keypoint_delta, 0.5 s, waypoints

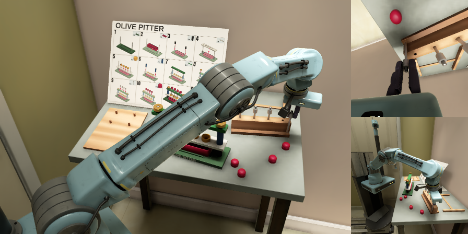R 339 644 828, 4 99 15, -94 -2 35, 13. Base. Camera 736, -2 62 79, 100 3 0

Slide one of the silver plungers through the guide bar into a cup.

R488438499495500504503500498 B500500500
